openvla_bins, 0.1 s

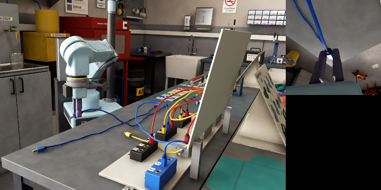R -209 58 832, -4 97 23, 56 21 -80, 15. Camera 393, 4 -97 -24

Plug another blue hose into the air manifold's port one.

136 117 128 133 146 120 1
